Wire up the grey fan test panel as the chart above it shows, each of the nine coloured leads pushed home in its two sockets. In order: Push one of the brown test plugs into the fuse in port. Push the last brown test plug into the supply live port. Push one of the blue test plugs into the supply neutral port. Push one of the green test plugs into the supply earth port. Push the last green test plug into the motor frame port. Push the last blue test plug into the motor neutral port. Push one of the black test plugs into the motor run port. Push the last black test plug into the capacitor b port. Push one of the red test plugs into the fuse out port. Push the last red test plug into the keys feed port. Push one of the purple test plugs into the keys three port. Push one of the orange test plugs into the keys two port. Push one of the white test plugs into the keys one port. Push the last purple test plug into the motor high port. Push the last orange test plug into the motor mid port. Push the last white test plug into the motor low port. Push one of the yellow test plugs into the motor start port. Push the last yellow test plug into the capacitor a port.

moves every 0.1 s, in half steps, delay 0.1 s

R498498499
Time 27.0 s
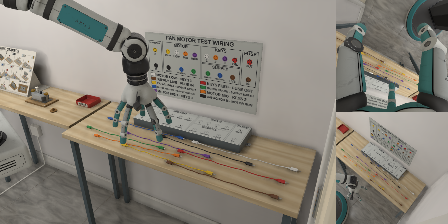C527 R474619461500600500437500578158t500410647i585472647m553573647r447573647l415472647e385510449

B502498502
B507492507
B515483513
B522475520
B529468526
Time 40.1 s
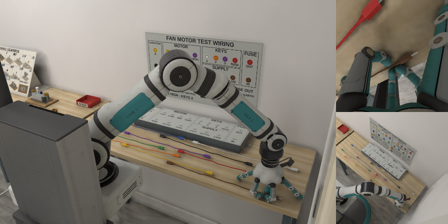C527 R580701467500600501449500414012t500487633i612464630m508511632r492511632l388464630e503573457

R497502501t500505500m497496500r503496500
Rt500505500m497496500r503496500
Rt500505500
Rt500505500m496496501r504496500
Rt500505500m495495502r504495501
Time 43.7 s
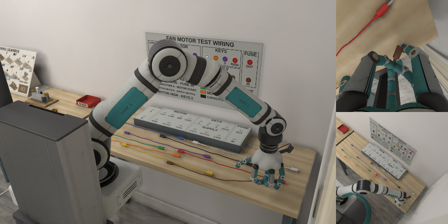C527 R578687468500600501449500414000t500495633i536489653m505503633r494505633l389464630e496565457

R498496499i488504498
R496486499500494500500i489503498
R493470500500488500500i489503498
R486444503499478497500i489502497
R481420504499468497500i488502496
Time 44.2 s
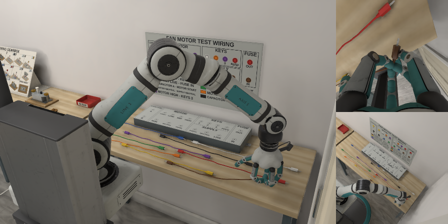C527 R578683468500600500455500411000t500495633i520494651m505503633r494505633l389464630e493562457

R475406505501462498500i487502495
R471402507501458498500i487502494
R462404510499458497500t500517482i487503493
R453408512498458496500i487503493
R445412513499458494500i487503493
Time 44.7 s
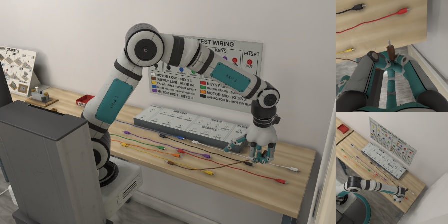C527 R570658470503600501491501400000t500496633i509497647m505504634r494506634l389464630e475550455

R442414514499458494500
R441414515499458494500i487503492
R441414515497458493500i486504491r512486484
R441414515497458493500
R444416515496458495500
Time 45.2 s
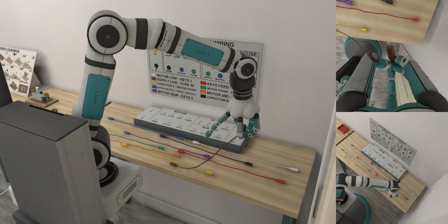C527 R554635475510600501531498405000t500496633i509497647m505504634r494506634l389464630e451541452

R454432522496456492500i486505491
R468452529495454489500
R489484541493452486500
R508512552492450480500
R519532561491450477500i486505491
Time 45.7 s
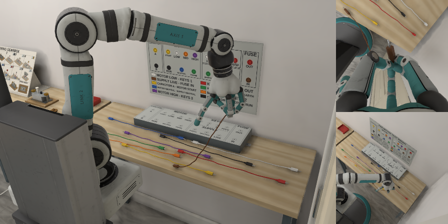C527 R546623483520598502567488427000t500496633i509497647m505504634r494506634l389464630e439540450

R525538563490450476500
R527542564488450475500
R527542564486450474500
R527540564482452473500
R526542561480452472500i486506491
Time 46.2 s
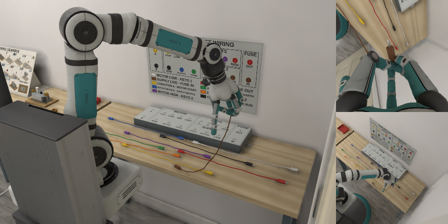C527 R554634501541591505587463468000t500496633i509497647m505504634r494506634l389464630e445540454

R527542564479452471500
R528540562478454473500
R528542562475456473500i486505491
R528542562473458472500
R526544561475464473500
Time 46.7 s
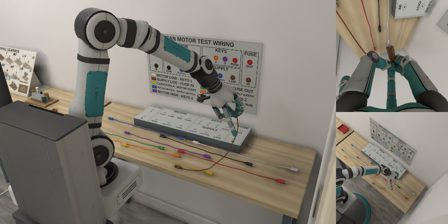C527 R561645518560580507578440517000t500496632i509497647m505504634r494505634l389464630e454543463

R525546559479472474500
R527550557484478474500
R528554558487482477500
R531560557489486478500
R529570549492490480500i486504491
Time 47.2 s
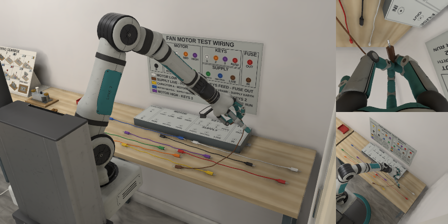C527 R569659535574566509556431545000t500496632i509497647m505505634r494505634l389464630e467551479

R527576538495494482500
R521564522498496489500
R514544507
R507520497
hold
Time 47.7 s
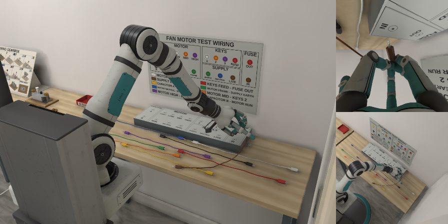C527 R575675542580559510547427550000t500496632i509497647m505505634r494505634l389464630e476561489

R499500497
hold
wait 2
R501498498
R502498497
hold
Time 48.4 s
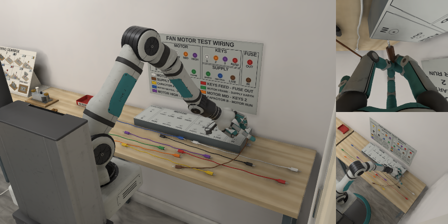C527 R575675542580559511547427550000t500496632i509497647m505505634r494505634l389464630e476561489

hold
hold
Ri496501497
Ri507498501
hold
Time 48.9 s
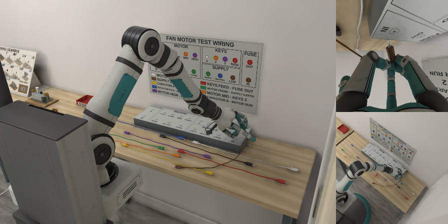C527 R575675542580559511547427550000t500496632i509497647m505504634r494505634l389464630e476561489

Ri507497500
Ri506497500
Ri507497500
Ri507498500
Ri507498499
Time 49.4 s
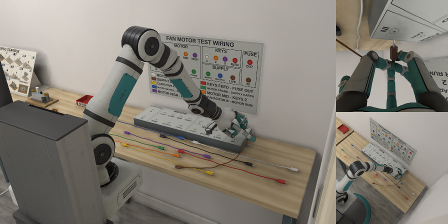C527 R575675542580559511547427550000t500496632i521493647m505504634r494505634l389464630e476561489

Ri508498500
hold
hold
Ri502499500
hold
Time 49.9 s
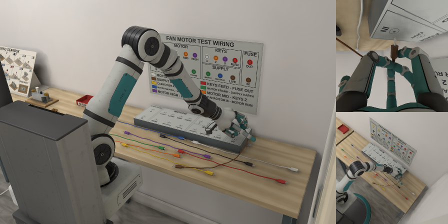C527 R575675542580559511547427550000t500495633i528491647m505504633r494505634l389464630e476561489

hold
R498500499499500494500
R498502499498500492500
R497508501498500492500
R497510501497500493500
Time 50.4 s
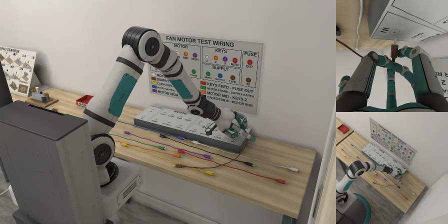C527 R575675542582556510544426550000t500495633i529491647m505504633r494505634l389464630e477562490

R498510499
R501506498
R501504498
R498504499
hold
